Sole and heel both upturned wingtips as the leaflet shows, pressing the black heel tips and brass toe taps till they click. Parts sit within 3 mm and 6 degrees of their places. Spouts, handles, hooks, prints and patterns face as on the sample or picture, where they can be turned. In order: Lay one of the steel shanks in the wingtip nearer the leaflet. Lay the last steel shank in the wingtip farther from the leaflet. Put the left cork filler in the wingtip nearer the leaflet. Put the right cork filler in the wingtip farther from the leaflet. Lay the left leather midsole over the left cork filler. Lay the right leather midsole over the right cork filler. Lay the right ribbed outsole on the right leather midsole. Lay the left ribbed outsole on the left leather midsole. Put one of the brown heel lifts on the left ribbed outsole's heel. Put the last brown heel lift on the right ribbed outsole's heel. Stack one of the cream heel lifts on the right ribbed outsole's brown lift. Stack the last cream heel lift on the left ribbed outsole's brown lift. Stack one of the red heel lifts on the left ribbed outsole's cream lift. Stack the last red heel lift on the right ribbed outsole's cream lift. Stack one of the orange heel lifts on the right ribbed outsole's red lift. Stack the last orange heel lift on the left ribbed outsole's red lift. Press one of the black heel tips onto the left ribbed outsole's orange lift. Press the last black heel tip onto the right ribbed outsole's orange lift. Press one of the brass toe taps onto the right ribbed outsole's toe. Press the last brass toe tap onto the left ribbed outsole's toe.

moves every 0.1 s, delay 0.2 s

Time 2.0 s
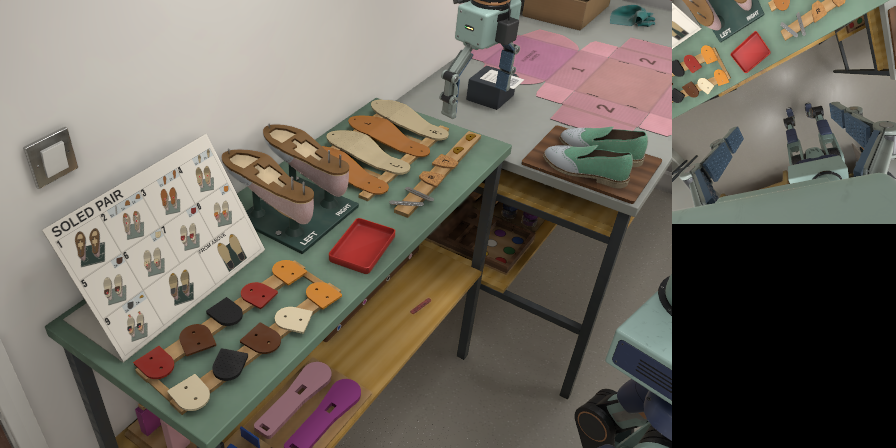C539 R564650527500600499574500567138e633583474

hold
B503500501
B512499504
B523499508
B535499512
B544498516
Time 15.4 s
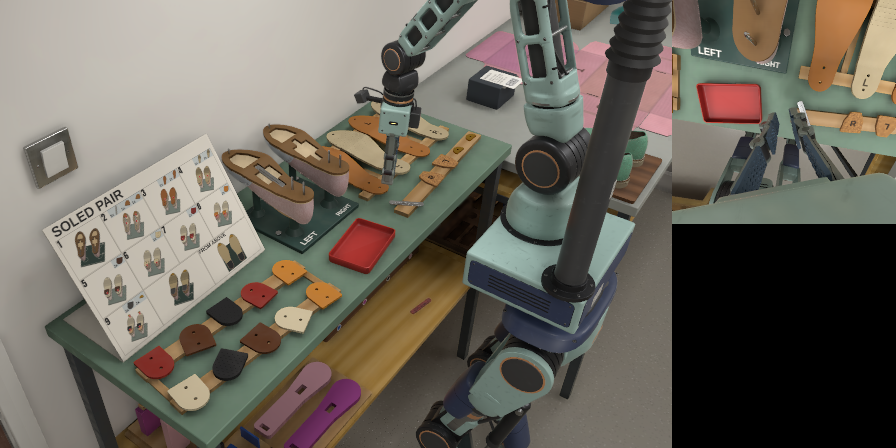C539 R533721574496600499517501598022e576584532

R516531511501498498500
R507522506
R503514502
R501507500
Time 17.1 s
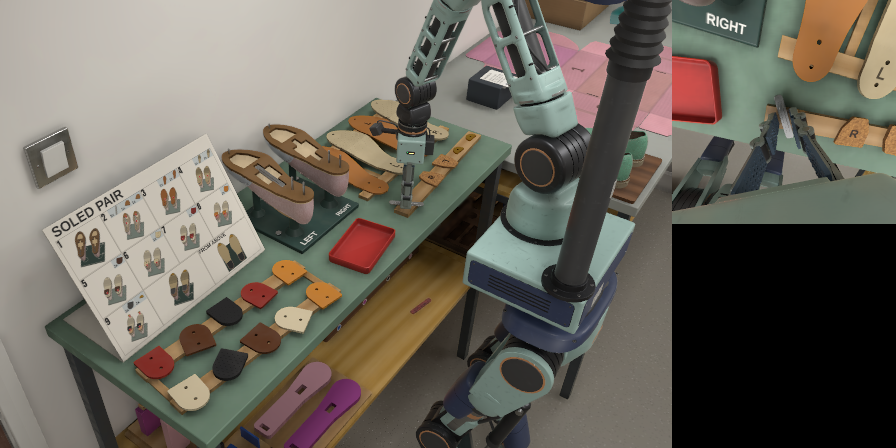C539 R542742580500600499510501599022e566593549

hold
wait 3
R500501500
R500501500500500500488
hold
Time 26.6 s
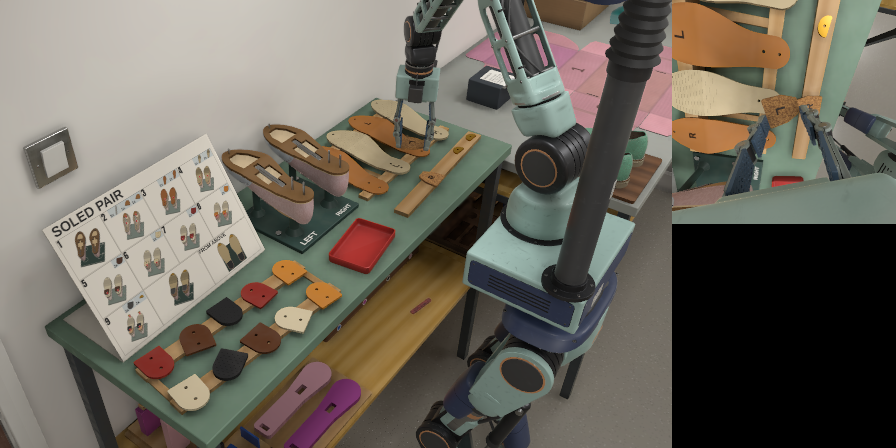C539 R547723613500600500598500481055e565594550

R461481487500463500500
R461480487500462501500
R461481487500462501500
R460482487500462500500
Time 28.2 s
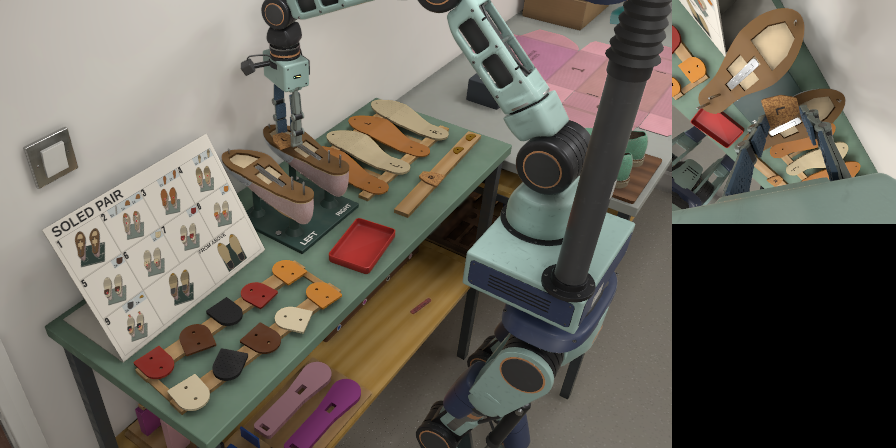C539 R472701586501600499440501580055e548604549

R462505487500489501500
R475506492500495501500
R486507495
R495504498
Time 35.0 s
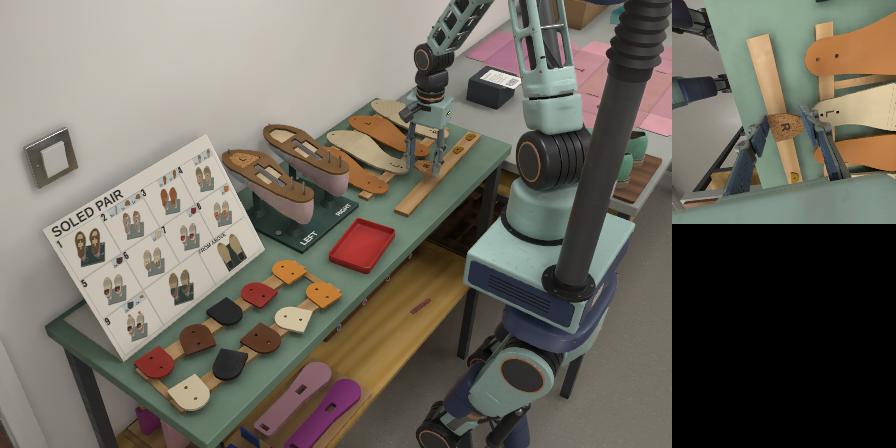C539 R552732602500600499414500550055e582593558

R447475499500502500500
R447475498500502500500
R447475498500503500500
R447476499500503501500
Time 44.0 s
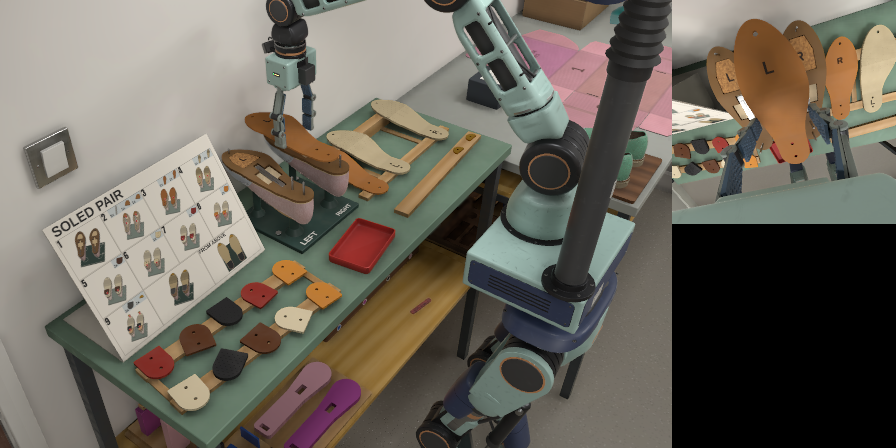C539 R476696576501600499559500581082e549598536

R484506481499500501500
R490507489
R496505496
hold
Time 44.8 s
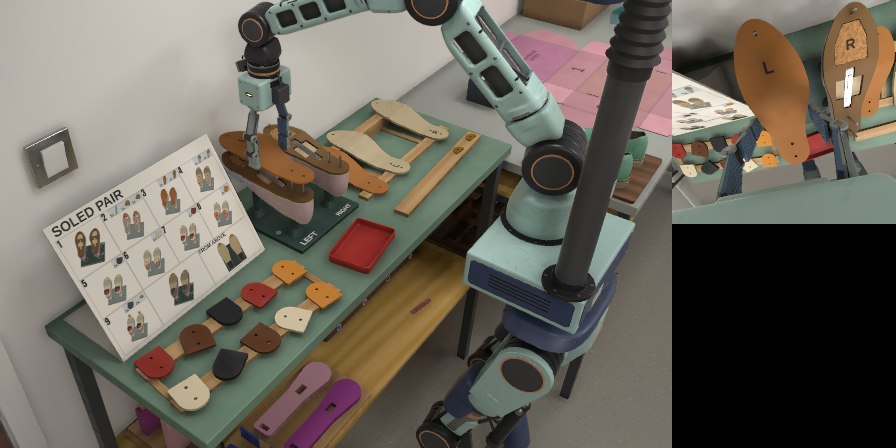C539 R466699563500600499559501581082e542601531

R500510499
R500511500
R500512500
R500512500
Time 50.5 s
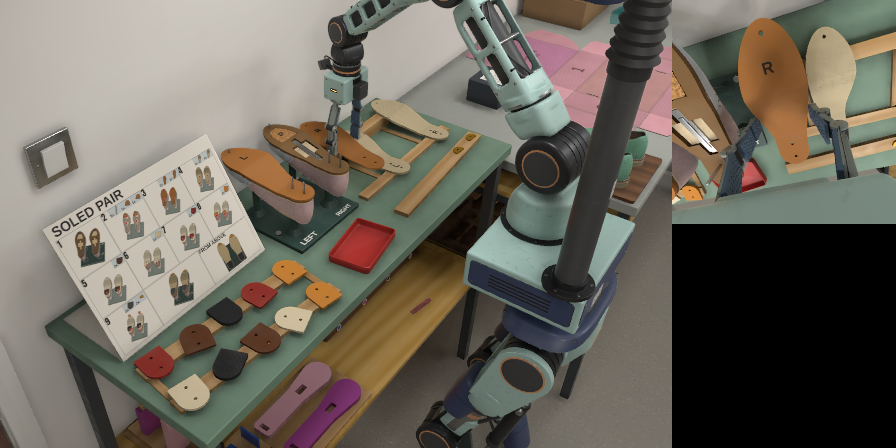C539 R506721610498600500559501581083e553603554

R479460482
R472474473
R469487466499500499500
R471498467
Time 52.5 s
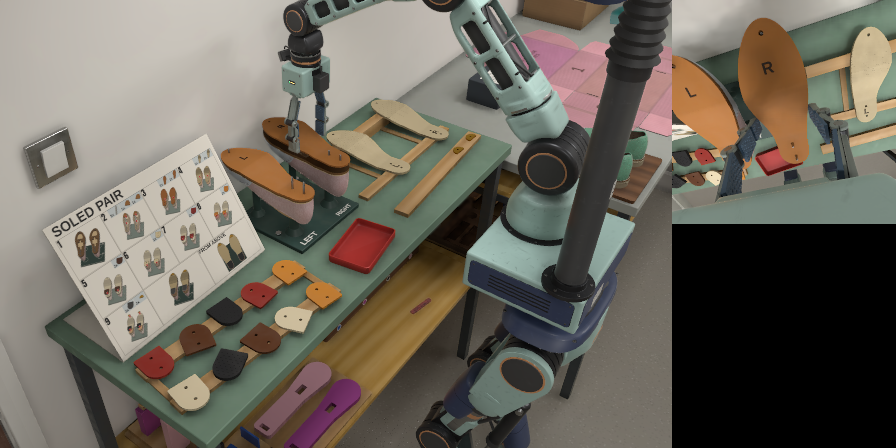C539 R485706589500600500560500580082e549600541

R500509500
hold
hold
hold
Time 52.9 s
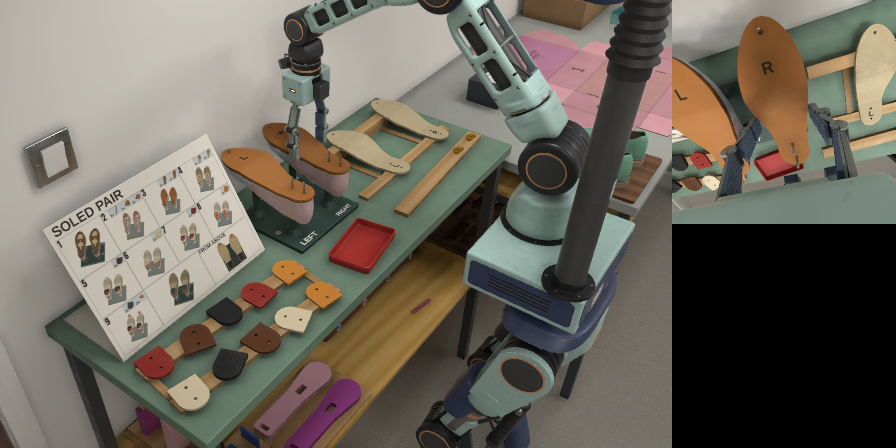C539 R485710589500600500560500580082e547601542

R500500500500500500510
R500500500500500500508
hold
hold
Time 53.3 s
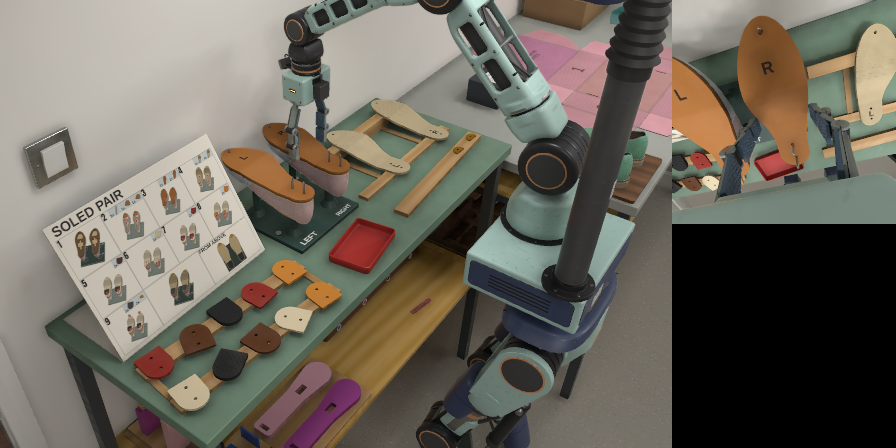C539 R485711589500600500560501580089e547601542

R500498500
R500493500
R503487503
R508483509
R515484520500500500503
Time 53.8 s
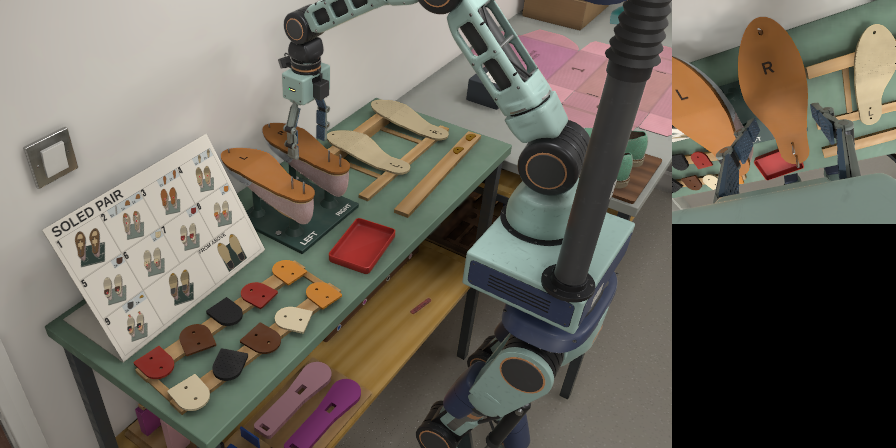C539 R485710589500600500560501580091e548601542

R524491530
R531498538
R535504542
R537508546500499500500
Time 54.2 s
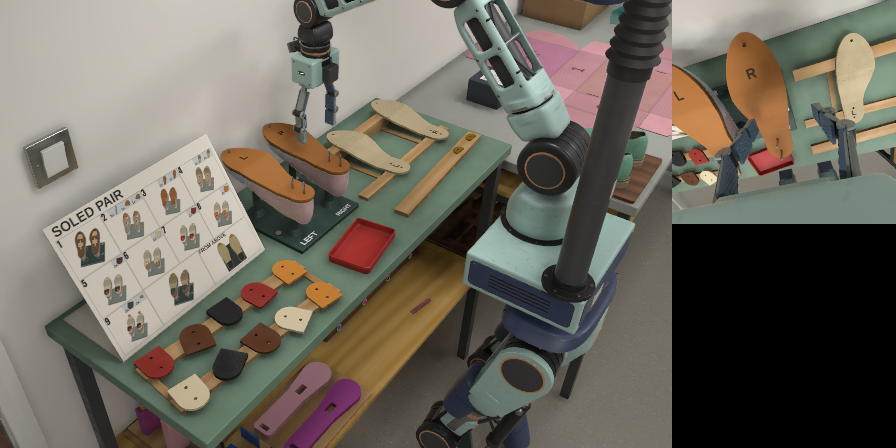C539 R491703597500600500560500580094e552599544

R536512545
R536515544
R535517543
R537519545501500500500
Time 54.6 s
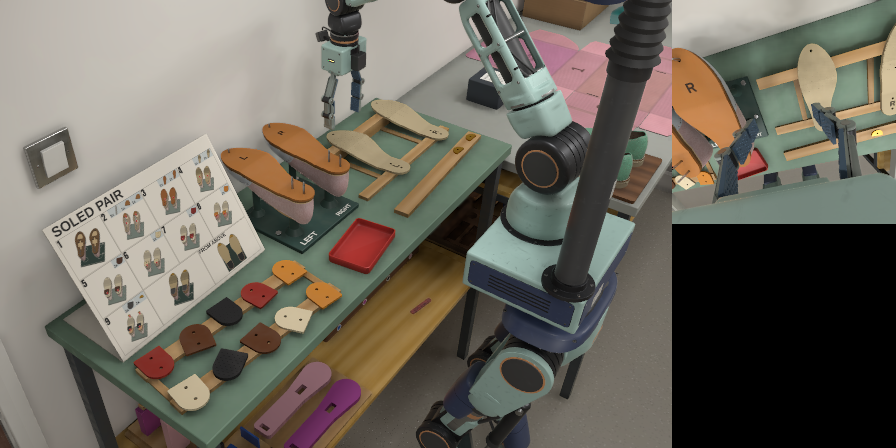C539 R505706614499600499559501580094e557601554

R536519544
R535519543
R535519544501500501500
R536519544
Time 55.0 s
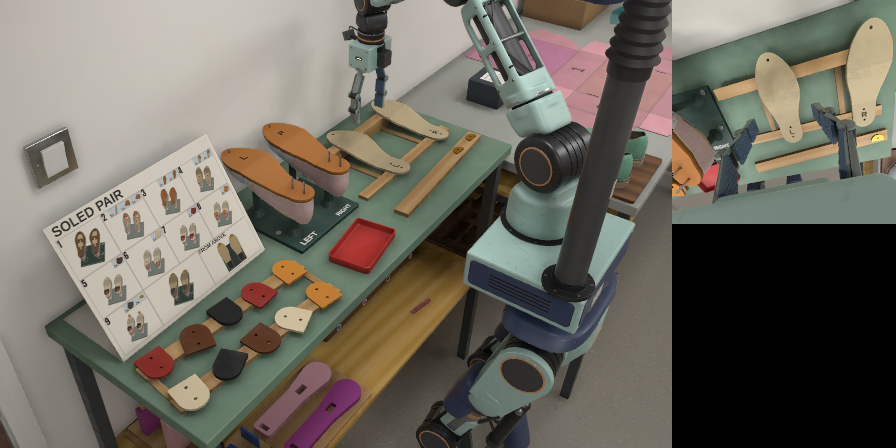C539 R520713634499600499559501581094e560608566

R536519544
R534520542
R534522541501499500500
R529523535
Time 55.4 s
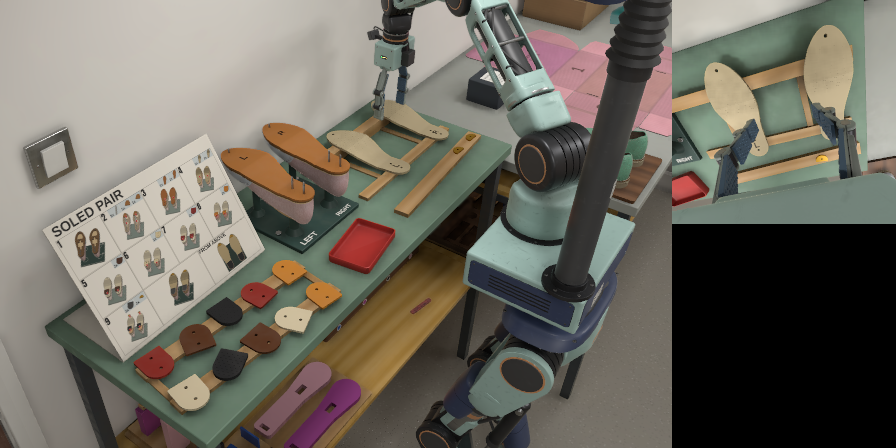C539 R536721653498600499559502581094e566619579

R521525526
R512522516
R506516508
R502509503
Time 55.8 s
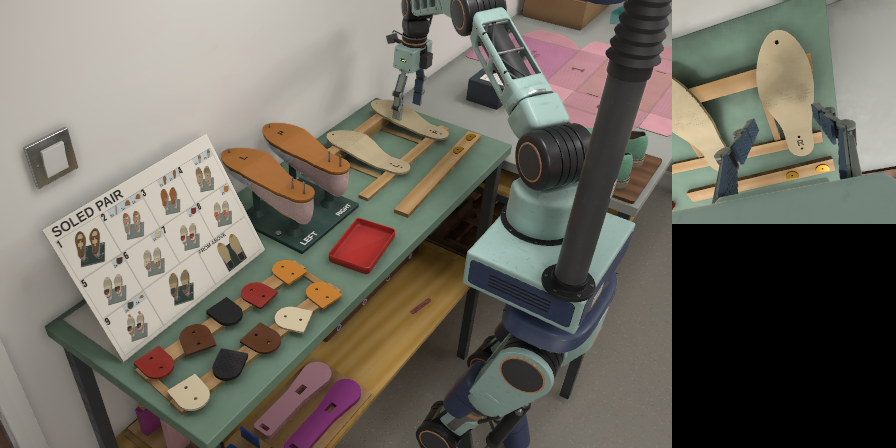C539 R549731669498600499558502581094e572634591

R500504500
hold
hold
hold
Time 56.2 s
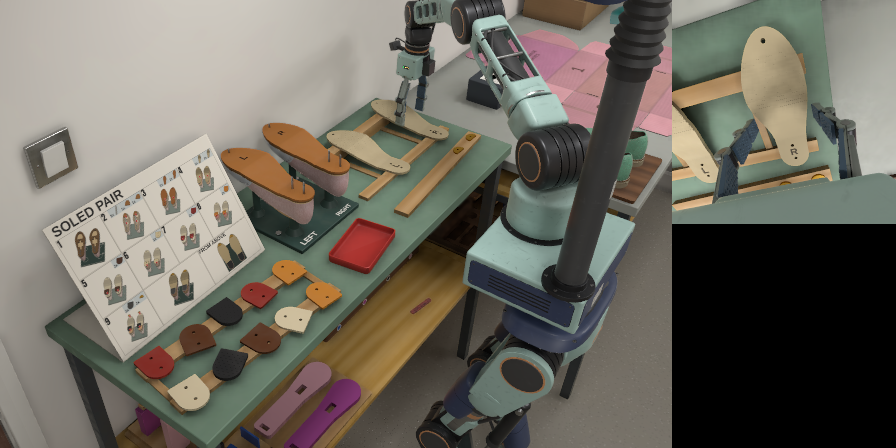C539 R551738672498600500558501581094e573638592

R499503500
R499506499
R499508499
R500506500501500500488
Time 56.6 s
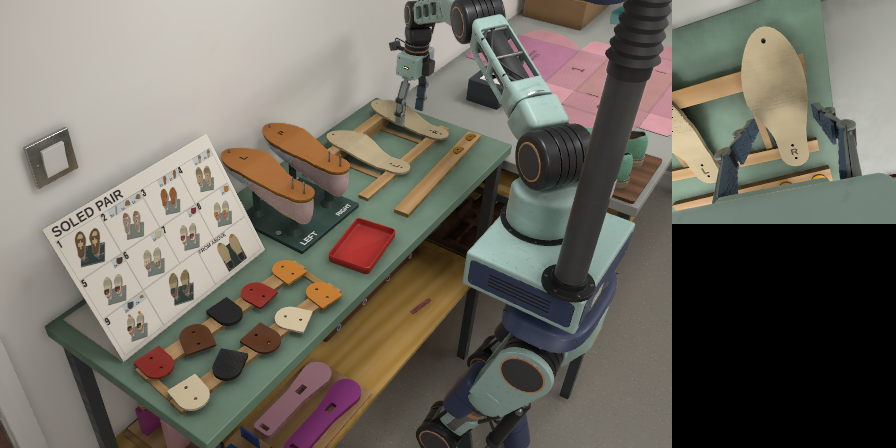C539 R551738672498600500558501581094e572638592

R500504500
hold
hold
R500499500
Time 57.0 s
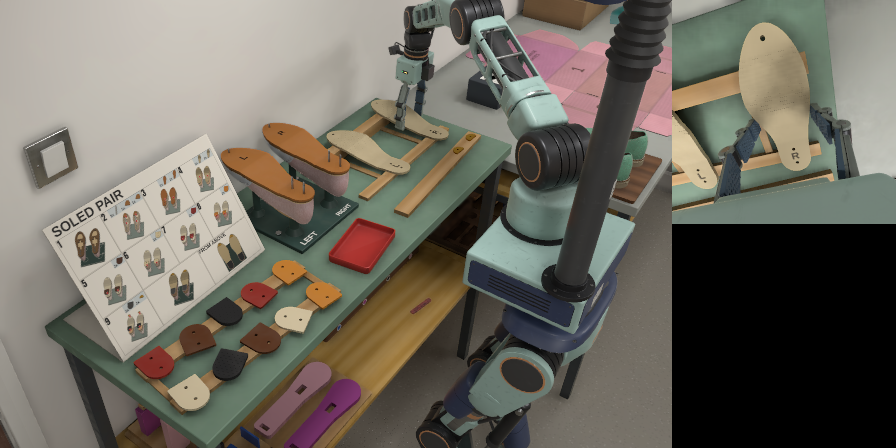C539 R551741672498600501558500581086e572638592

R500496500
R500490500
R500481500
R499473499500500500492
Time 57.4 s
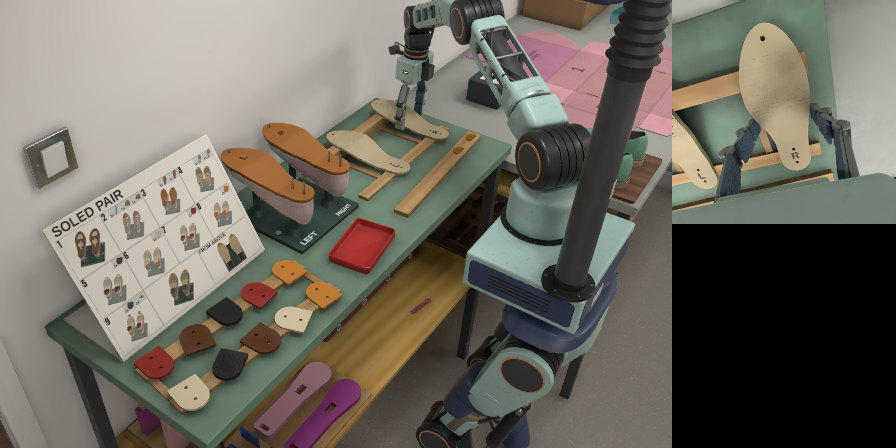C539 R551740672498600501558500581086e572638592

R496467495
R490464489
R480466477499500500500e488471480
R472469467
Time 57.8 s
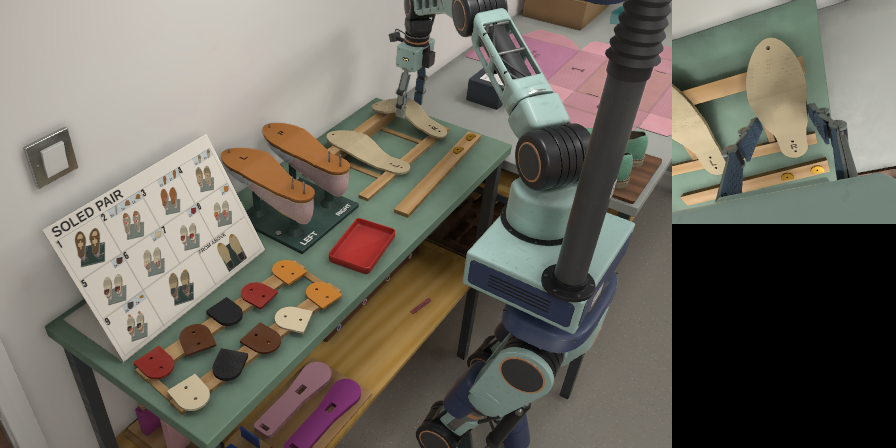C539 R550729671498600501558500581079e572632590

R467472461
R466473460500500499496
R466473459499500499509
R467474461
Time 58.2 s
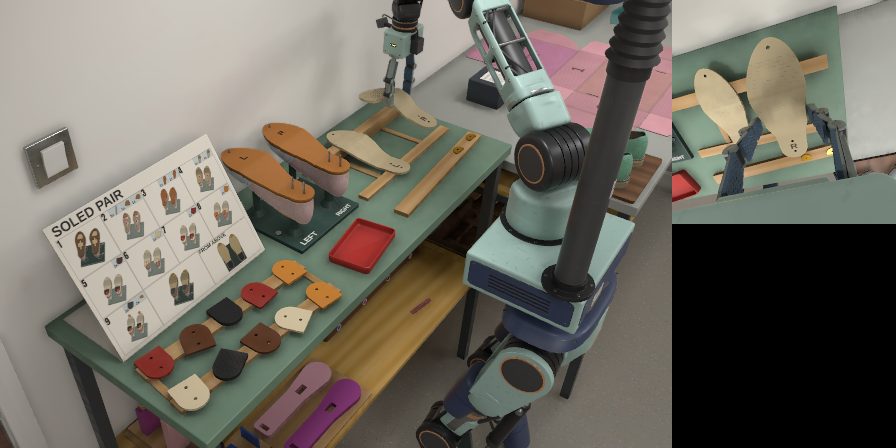C539 R541717661498600501558501581079e567618579

R467474461
R466473460499501500500
R466473460
R466474460
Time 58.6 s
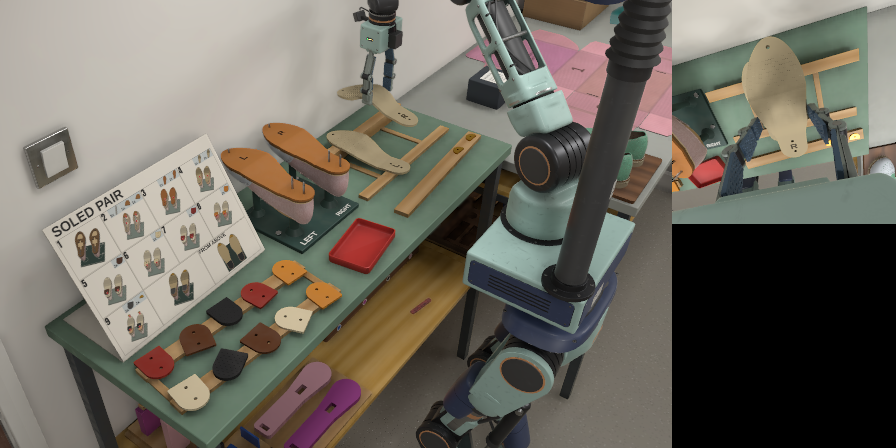C539 R525704641499600501559500581080e563606565

R466475460
R465476460499500500500
R464479457
R464484457
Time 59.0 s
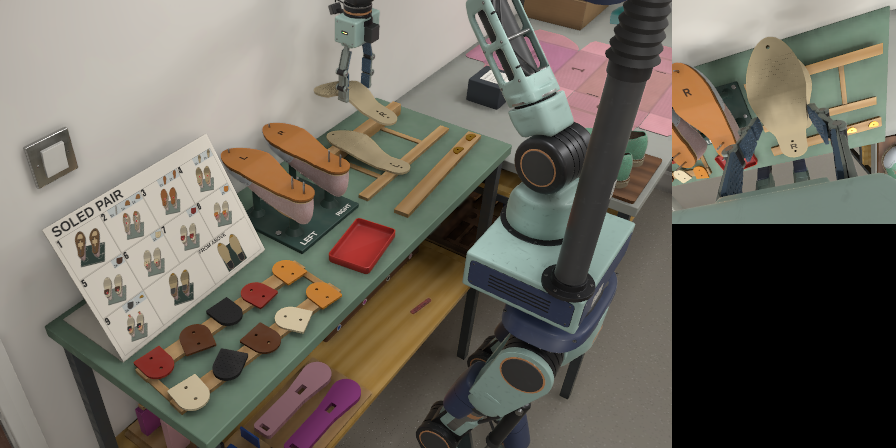C539 R512694625499600501559500581080e560599554

R463489457
R464495458
R471501465499500500500
R477504472
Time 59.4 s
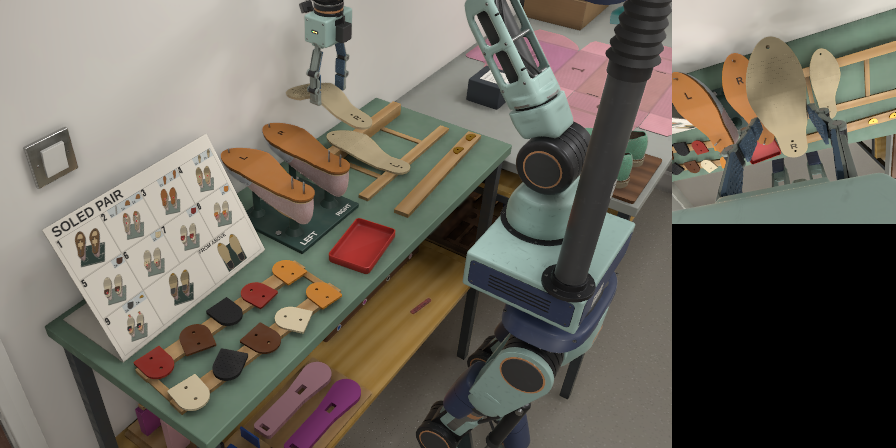C539 R494685604499600500559500580080e556596544

R485506482
R492507491
R497505497
hold
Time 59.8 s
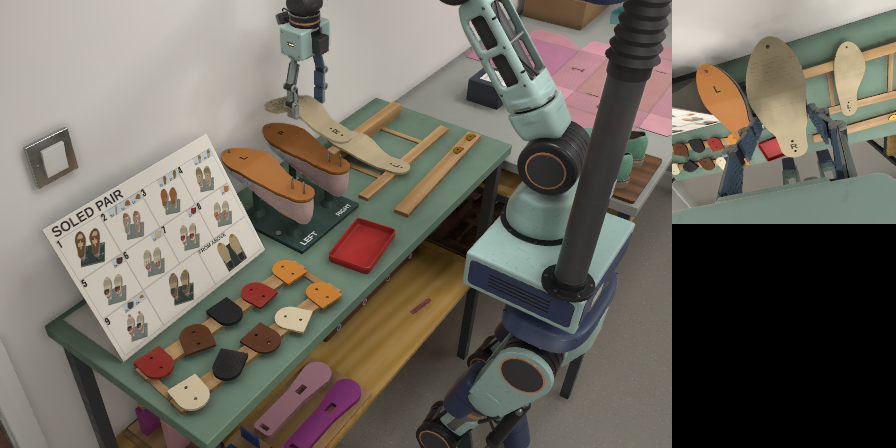C539 R484686591500600500559500580080e553597540

hold
hold
R500505500
R500511499
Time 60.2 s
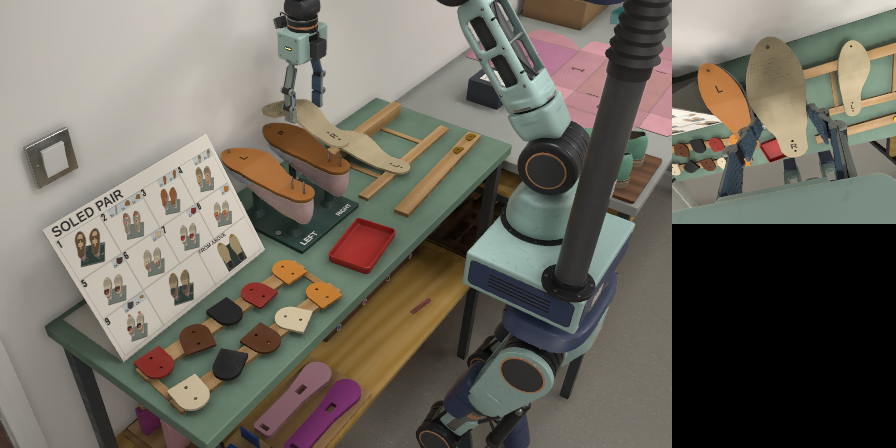C539 R483687590499600499559501580080e552597540

R500517499501500499500
R500520499
R500519499
R500515500
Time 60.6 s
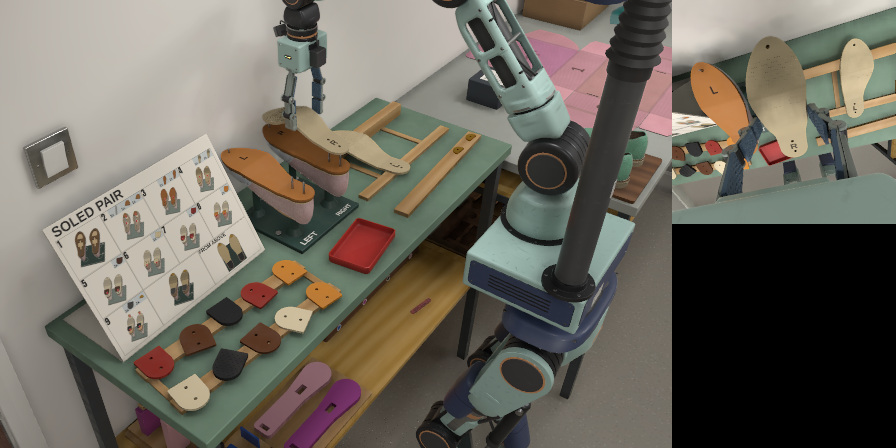C539 R483693590500600500559500580080e551598540

R500513500
R500513500
R500513500
R501513499
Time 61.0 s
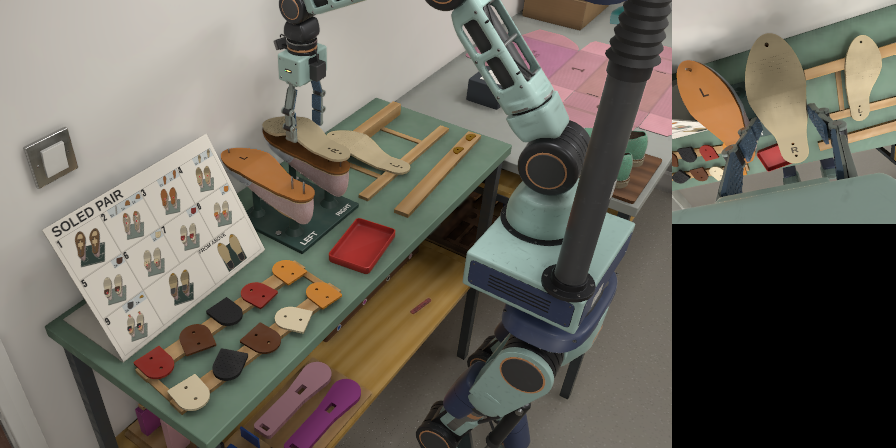C539 R483700590500600500559500580080e549599541

R502512499
R501510499499500499513
R501506499
R500502500500500500500
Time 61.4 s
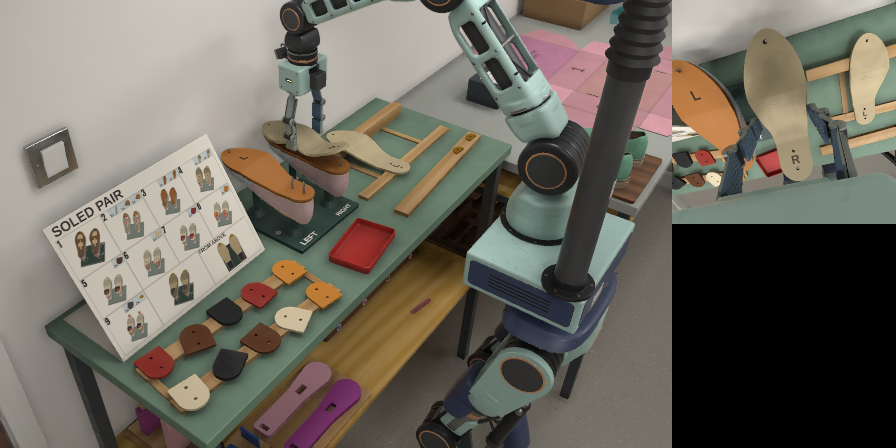C539 R483705590500600500559500580080e548600542

hold
hold
R500500500
hold
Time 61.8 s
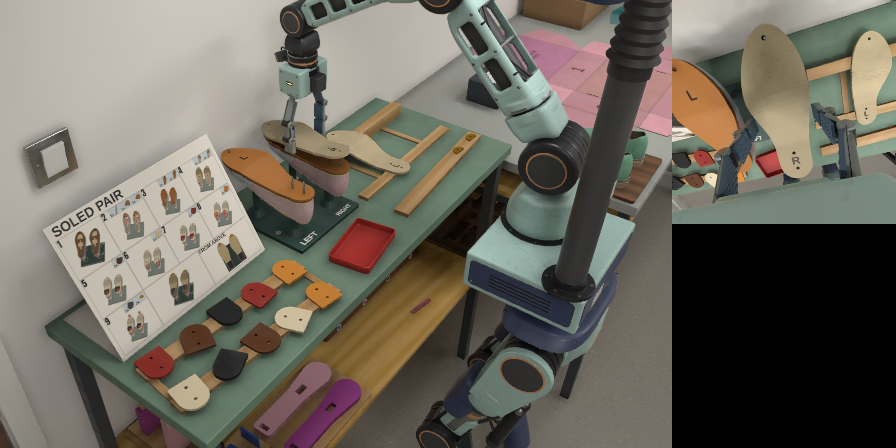C539 R483706590500600500559500580094e548601542

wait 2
R500489500
R501479500
R504483498
R507495495500500500460
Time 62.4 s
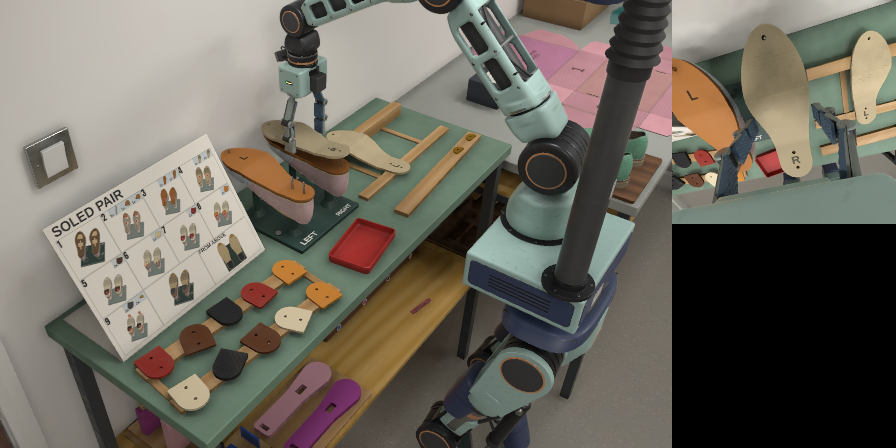C539 R483705590500600500559500580094e548600542

R512501491500500500460
R517500488499500500460
R517499488499500500460
R515500490500500500460
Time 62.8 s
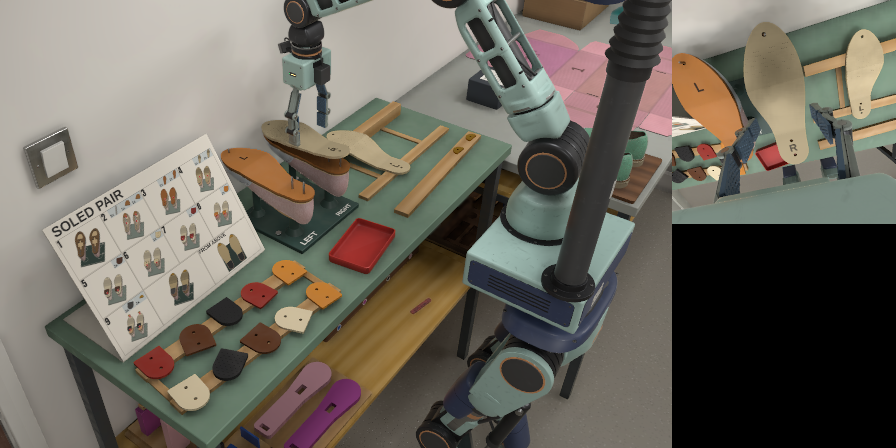C539 R485701588500600500559500580088e552597540

R511501492500500500460
R510502493500500500473
R506504496
R503506498
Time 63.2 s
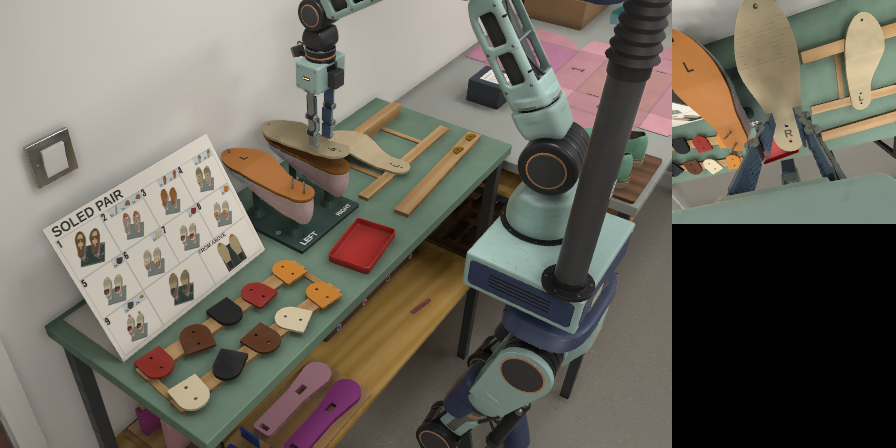C539 R493701583500600500560500580027e557593537

hold
hold
R500500500
hold
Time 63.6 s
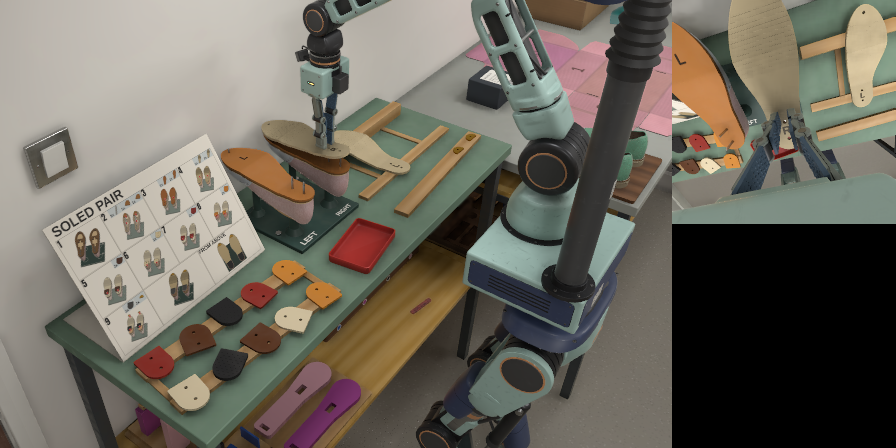C539 R495703582500600500559500580014e558592536

hold
R500502500
R500504500
R500505500
R500506500
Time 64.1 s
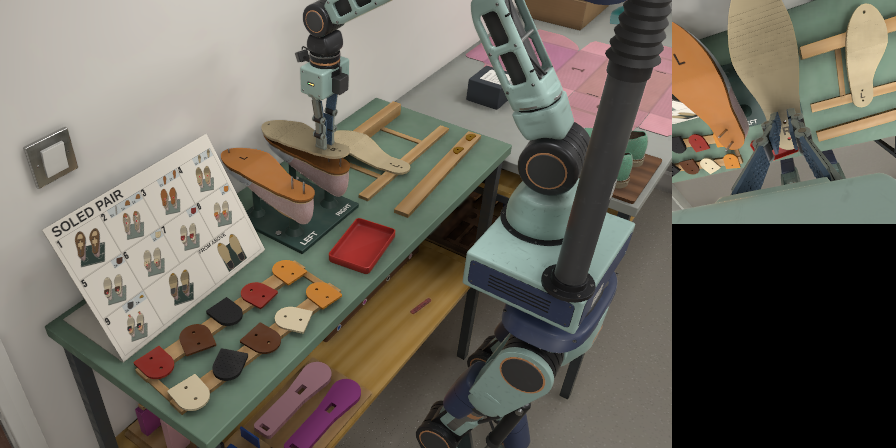C539 R495703582500600500559500580014e558592536

R500508500
R500500500
hold
hold
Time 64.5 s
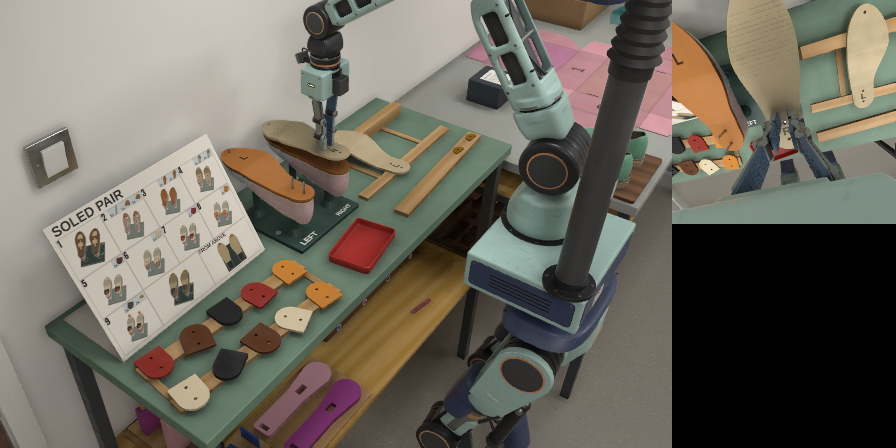C539 R495704582500600500559500580014e557592536

hold
hold
hold
R500496500
R501494499
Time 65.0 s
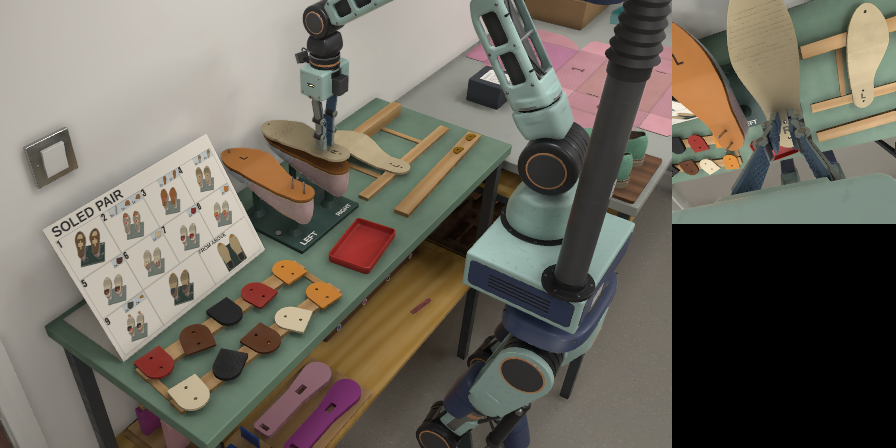C539 R495704582500600500559500580015e557592536

R503496497
R505500496
R505507496
R504512497
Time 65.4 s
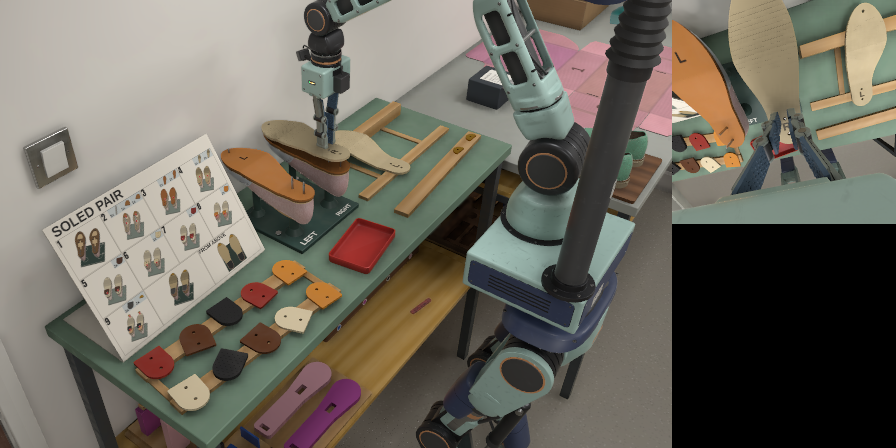C539 R496702581500600500560500580015e559592536

R502514498
R500512500
R500510500
R500508500
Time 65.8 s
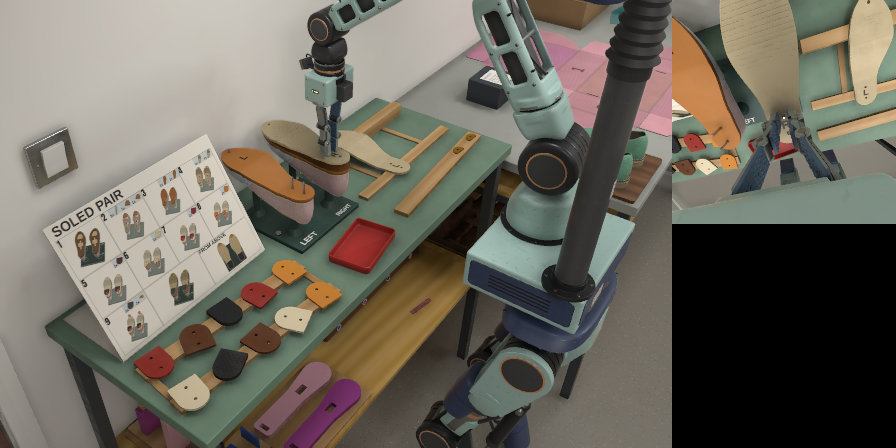C539 R497707580500600500559500580014e558592536

R500505500
hold
hold
hold
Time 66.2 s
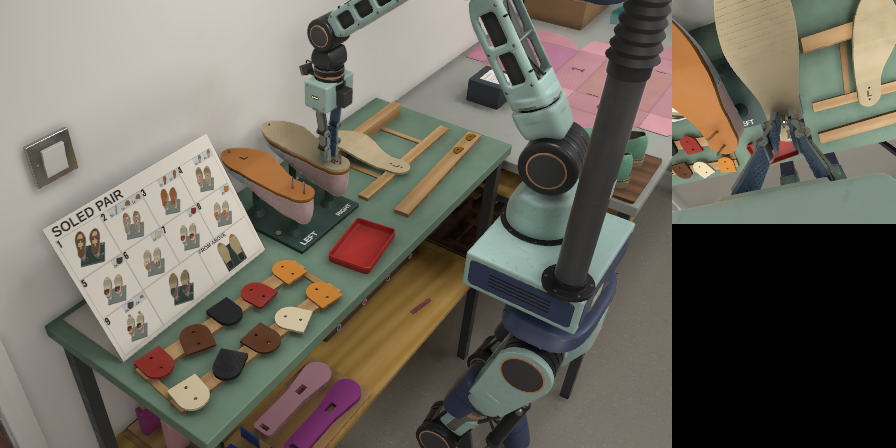C539 R497710580500600500559500580014e557593537

R500494500
R500488500
R501479502
R503475506500500500540
R509479518500500500540
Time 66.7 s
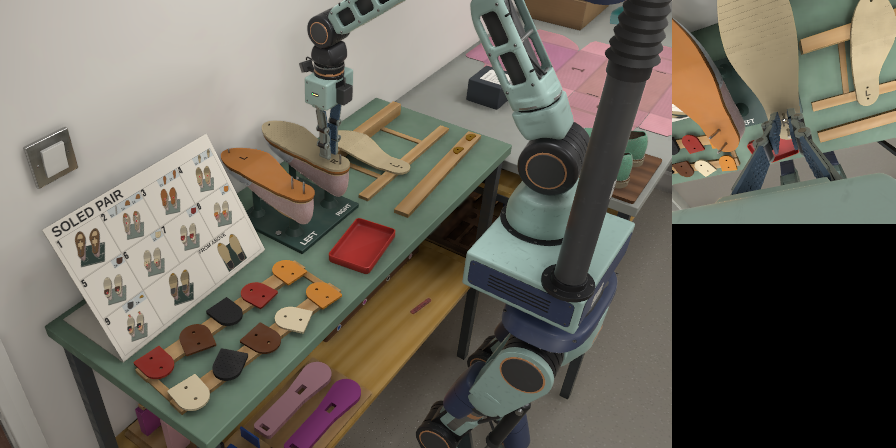C539 R497708580500600500560500580014e558592536

R515490530500500500540
R519505540500500500540
R523519545500500500540
R523529546500500501539
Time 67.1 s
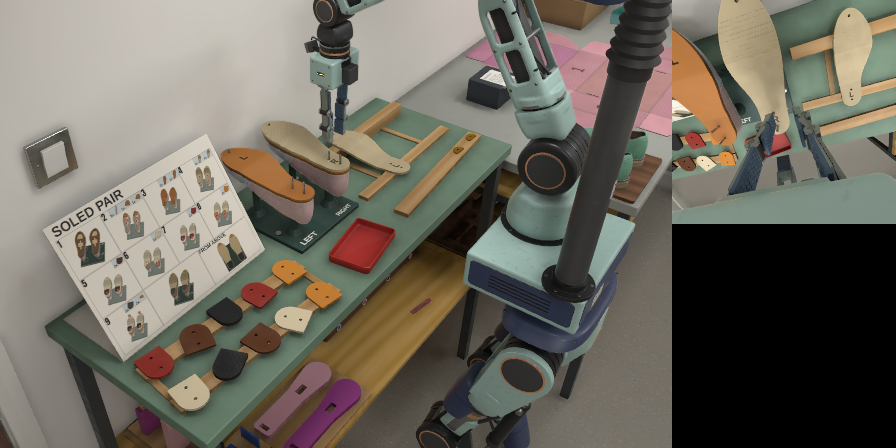C539 R501699588499600500559500580040e561591537

R522534545
R522536544501499500500
R521536542
R521537540502500501500
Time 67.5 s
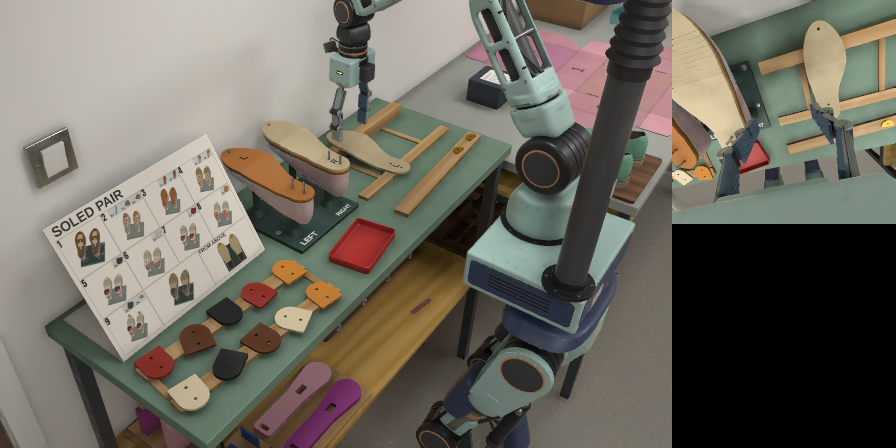C539 R510710608499600499559501580093e559597549

R520538538
R514534529501500501500
R509531519
R505523510
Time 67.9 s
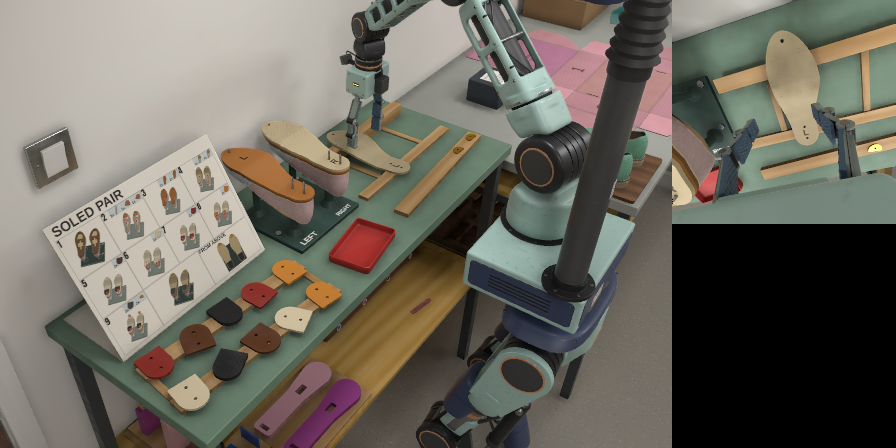C539 R519727626498600500559501581093e558607563

R502514504
R501507501
hold
hold
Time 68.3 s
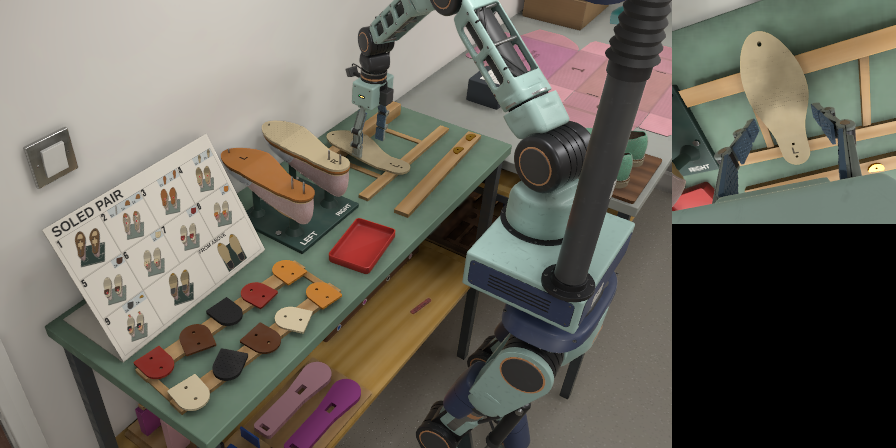C539 R522737631497600500559501581093e557614570

hold
R500503500
R499506500
R499507500
R500507500500500500489
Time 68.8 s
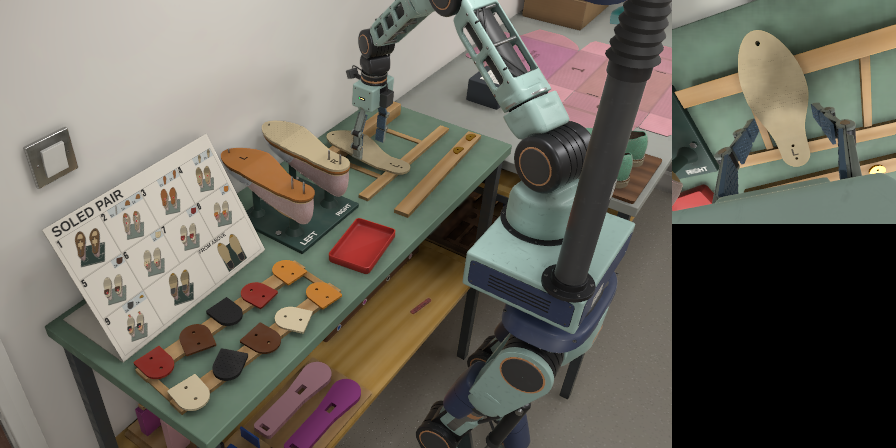C539 R522738631497600501559501581093e557614570

hold
hold
hold
hold
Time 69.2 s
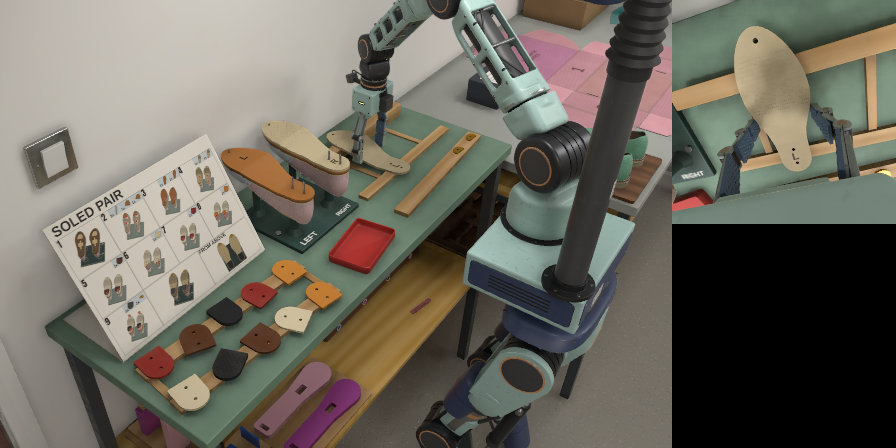C539 R522741631498600501559501581086e557616571

R500496500
R500490500
R500480500
R499472499500499499493
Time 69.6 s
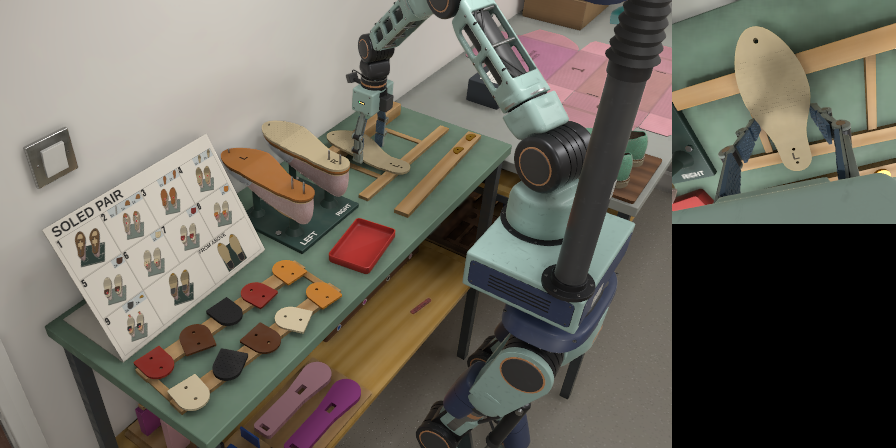C539 R522740631497600501559501581086e557615571

R494463495
R488458489
R479456481
R472460474499501500500
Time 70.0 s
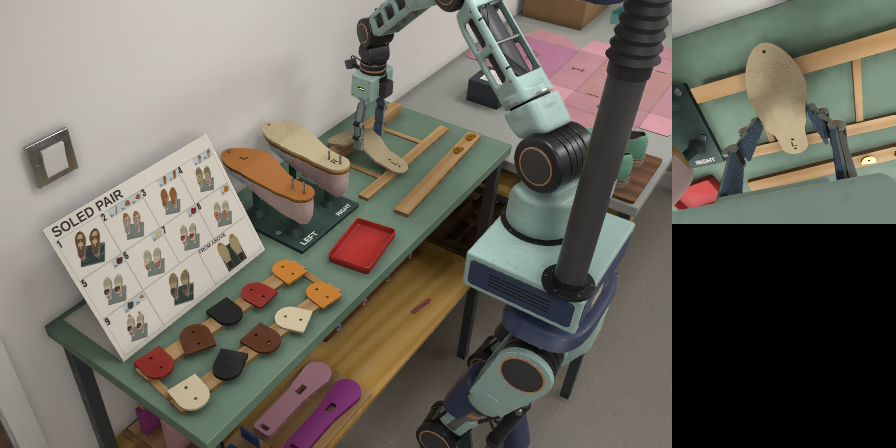C539 R521731631498600501558500581079e558610566

R467461470
R467462469
R467461469
R467462469499500499500
